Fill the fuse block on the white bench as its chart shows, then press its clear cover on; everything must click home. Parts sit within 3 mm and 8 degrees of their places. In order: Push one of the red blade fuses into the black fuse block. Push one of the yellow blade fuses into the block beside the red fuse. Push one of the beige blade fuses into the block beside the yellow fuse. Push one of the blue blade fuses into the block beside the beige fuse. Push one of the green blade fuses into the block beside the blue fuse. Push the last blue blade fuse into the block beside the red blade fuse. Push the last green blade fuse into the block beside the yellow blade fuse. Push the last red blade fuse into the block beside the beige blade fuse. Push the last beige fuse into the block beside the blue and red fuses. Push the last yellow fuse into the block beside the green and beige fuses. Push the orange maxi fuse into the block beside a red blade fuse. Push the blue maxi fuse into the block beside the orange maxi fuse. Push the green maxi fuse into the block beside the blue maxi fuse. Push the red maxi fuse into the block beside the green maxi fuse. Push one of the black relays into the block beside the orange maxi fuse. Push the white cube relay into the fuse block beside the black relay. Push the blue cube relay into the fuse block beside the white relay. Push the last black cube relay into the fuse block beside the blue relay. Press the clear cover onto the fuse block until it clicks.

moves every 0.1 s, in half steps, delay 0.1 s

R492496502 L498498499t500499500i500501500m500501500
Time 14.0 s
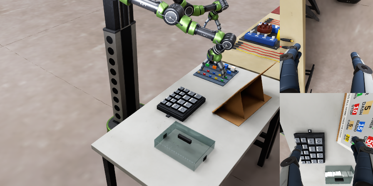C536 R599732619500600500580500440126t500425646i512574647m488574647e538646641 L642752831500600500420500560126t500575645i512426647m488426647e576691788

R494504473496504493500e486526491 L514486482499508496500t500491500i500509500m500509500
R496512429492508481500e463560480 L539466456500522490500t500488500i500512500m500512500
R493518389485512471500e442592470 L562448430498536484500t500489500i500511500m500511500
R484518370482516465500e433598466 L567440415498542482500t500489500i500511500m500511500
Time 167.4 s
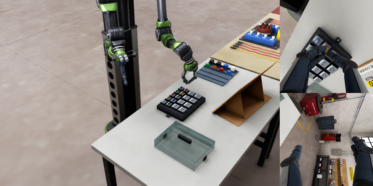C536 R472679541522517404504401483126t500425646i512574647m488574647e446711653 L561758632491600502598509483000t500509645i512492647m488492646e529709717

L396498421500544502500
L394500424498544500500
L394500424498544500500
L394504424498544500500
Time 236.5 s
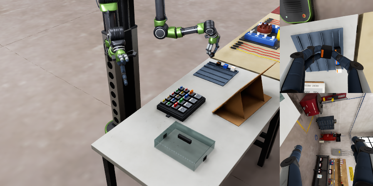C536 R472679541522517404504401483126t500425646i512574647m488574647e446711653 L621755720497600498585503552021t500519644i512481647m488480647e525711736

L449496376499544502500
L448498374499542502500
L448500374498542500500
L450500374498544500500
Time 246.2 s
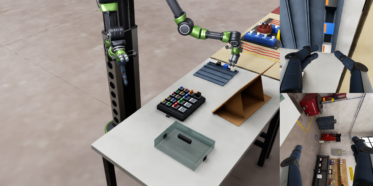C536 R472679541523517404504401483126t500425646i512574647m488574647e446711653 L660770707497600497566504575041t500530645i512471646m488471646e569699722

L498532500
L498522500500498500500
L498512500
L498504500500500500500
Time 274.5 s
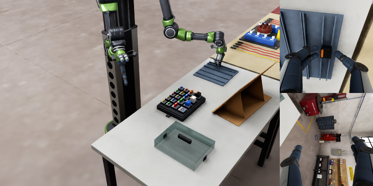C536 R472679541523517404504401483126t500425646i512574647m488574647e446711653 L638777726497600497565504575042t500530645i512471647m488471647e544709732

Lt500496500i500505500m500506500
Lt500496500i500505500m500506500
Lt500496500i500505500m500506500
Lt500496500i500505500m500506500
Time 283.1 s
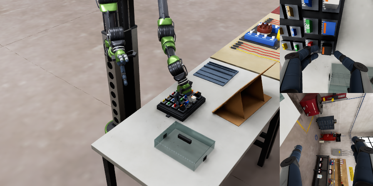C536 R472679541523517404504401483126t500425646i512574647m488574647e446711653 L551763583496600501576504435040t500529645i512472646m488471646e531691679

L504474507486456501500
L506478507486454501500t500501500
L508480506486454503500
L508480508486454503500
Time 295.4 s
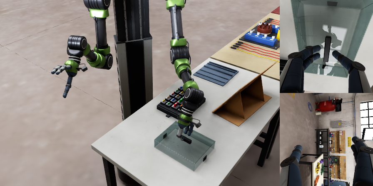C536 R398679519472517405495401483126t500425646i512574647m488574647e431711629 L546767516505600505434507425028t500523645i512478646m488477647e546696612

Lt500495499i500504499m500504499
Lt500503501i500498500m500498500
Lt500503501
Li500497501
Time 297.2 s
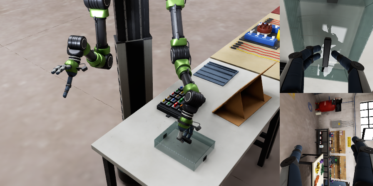C536 R398679519472517405495401484126t500425646i512574647m488574647e431711629 L546769516504600505434506425025t500521645i512478647m488478646e547696611

Lt500495500i500505500m500506500
L501506506t500495500i500505500m500506500
Lt500495500i500501500m500501500
Lt500494500
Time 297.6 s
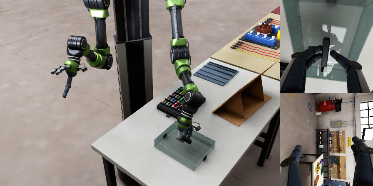C536 R398679519472517405495401484126t500425646i512574647m488574647e431711629 L545769516504600505434506425017t500517646i512483647m488483648e546696611

Lt500494500
hold
Lt500493499
Lt500493499
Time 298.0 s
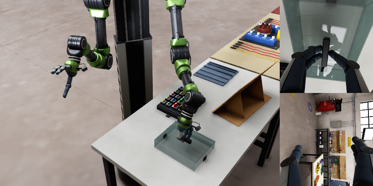C536 R398679519472517405495401484126t500425646i512574647m488574647e431711629 L545769516504600505434506425014t500514646i512482647m488482647e546696611

Lt500494497i500506498m500506498
Lt500485493i500514495m500514495
Lt500477487i500521491m500521491
L503502505t500475486i500522491m500522491
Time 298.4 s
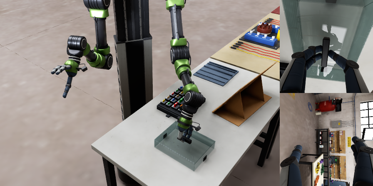C536 R398679519472517405495401484126t500425646i512574647m488574647e431711629 L545769516504600505434506425010t500511645i512484647m488484647e546696611

L503490505i500521491m500521491
L501472506
L501446504
L500422502
L500406502
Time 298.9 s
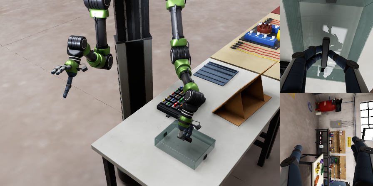C536 R399679519472517405495401484126t500425646i512574647m488574647e431711629 L546764516504600506434507425009t500511645i512484646m488484646e546697612

L500400502
L500408502
L500426502
L500454500500500500500
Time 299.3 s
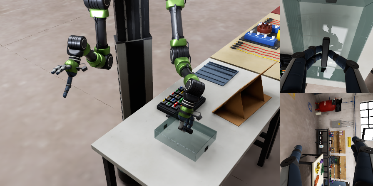C536 R398679519472517405495401484126t500425646i512574647m488574647e431711629 L546749516504600505434507425009t500511645i512484646m488484646e546697613

hold
L500492502
hold
hold
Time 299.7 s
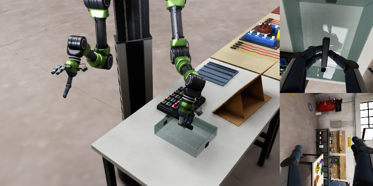C536 R398679519472517405495401484126t500425646i512574647m488574647e431711629 L546745516504600506434507425009t500511645i512484646m488484646e546697612

B501497500
B503489501
B505477501
B508464502
B511453502
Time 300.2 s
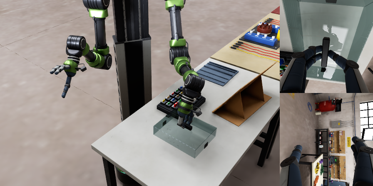C536 R395678517472517405496401484126t500425646i512574647m488574647e424711625 L542745514503600505434506425009t500511645i512484646m488484646e539697608

B513446503
B514441503
B515439503
B515440503
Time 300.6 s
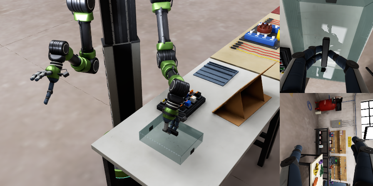C536 R373679504473517405495401483126t500425646i512574647m488574647e402711613 L520745503504600506434507425009t500511645i512484646m488484646e517697598

B514444502
B512450502
B509459502
B507470502
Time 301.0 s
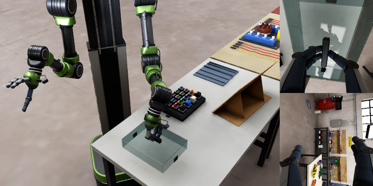C536 R353679493474517405495402483126t500425646i512574647m488574647e383711603 L501745492504600506435507424009t500511645i512484646m488484646e498697588

B504482501
hold
hold
hold
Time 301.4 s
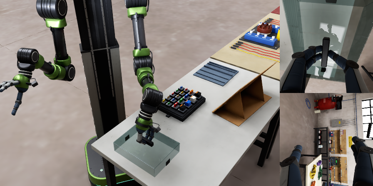C536 R348679490474517405495401483126t500425646i512574647m488574647e379711601 L495745490504600506435507424009t500511645i512484646m488484646e495697586

hold
hold
hold
hold
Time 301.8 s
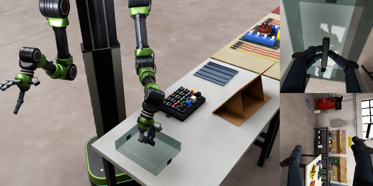C536 R349679490474517405496401483126t500425646i512574647m488574647e379711601 L496745490504600506435507424009t500511645i512484646m488484646e494697586

hold
hold
hold
hold
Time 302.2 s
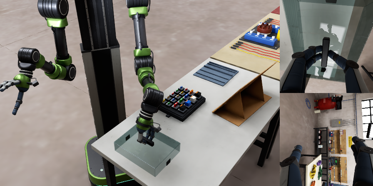C536 R348679490474517405496401483126t500425646i512574647m488574647e379711601 L496745490504600506435507424009t500511645i512484646m488484646e494697586

Lt500477487
L501496504
L514494525500492500500
L535492554500480500500
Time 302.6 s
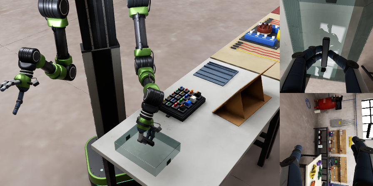C536 R349679490474517405496401483126t500425646i512574647m488574647e379711601 L496745490504600506435507424009t500511645i512484646m488484646e494697586

L556492584500468500500
L569494603500460500500
L575494612500456500500
L576496616500454500500
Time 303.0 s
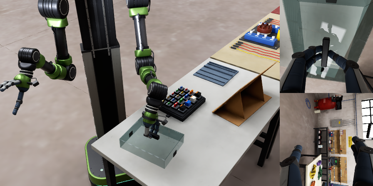C536 R349679490474517405496401483126t500425646i512574647m488574647e379711601 L505744504503600506451506413009t500511645i512484646m488484646e496705602

L574496616500454500500
L572498617502454500500
L568498618502456500500
L567498620502456500500
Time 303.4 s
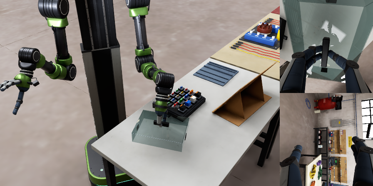C536 R349679490474517405496401483126t500425646i512574647m488574647e379711601 L518744524501600506476506403009t500511645i512484646m488484646e495710619

L565498622502456500500
L563498623502454500500
L561498623502454500500
L559498624501454498500
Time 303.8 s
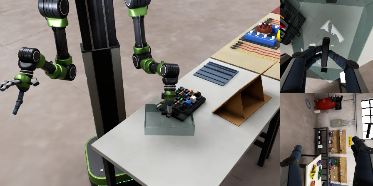C536 R349679490474517405496401483126t500425646i512574647m488574647e379711601 L528744542499600506499506400009t500511645i512484646m488484646e491711630

L558498626501456498500
L554500627501456498500
L552498630502454500500t500477488i500522490m500522490
L551498630502454500500
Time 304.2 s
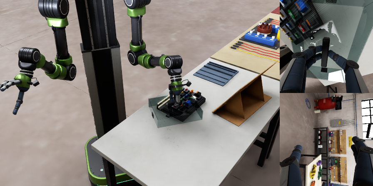C536 R349679490474517405496401483126t500425646i512574647m488574647e379711600 L539744566497600506529506405009t500511645i512484646m488484646e481711645

L549498630502454500500
L545500631502456500500
L543500632502456500500
L543500632501456498500
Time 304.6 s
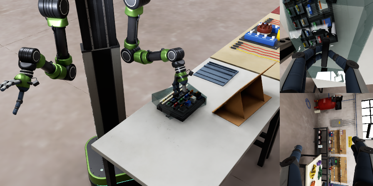C536 R349679490474517405496401483126t500425646i512574647m488574647e379711600 L547744588495600505554506416009t500511645i512484646m488484646e470709648

L539500624501458498500
L534502613502460500500
L525508581502472500500
L514516544
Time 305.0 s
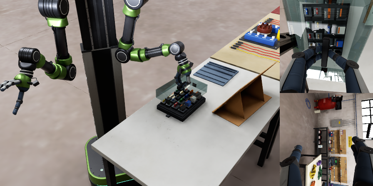C536 R349679490474517405496401483126t500425646i512574647m488574647e379711600 L552744606495600503571506430009t500511645i512484646m488484646e464708645

L506518515
L503514503
hold
hold
